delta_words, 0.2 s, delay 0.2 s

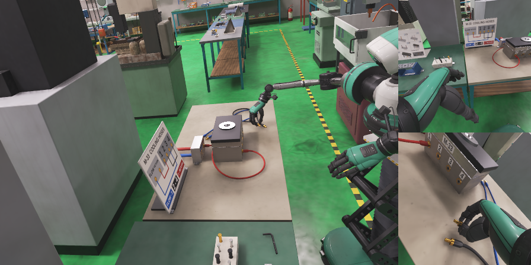R 243 842 1683, 4 100 -6, -96 2 -27, 10, tips 15 34 124, 24 59 125, 5 59 125, -10 40 61, -21 40 55. L 413 620 846, -4 86 51, 100 1 7, 96, tips 15 12 123, 21 -106 124, 4 -106 125, -13 -107 122, -28 -104 102. Base. Camera 880, -7 45 89, 99 14 0

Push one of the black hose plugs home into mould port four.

R up 20 near 16 tipnear 1 cw 18 tipright 3 close 10t502524491i498488496m500488494r500501497l500500498 L right 0 B500500500
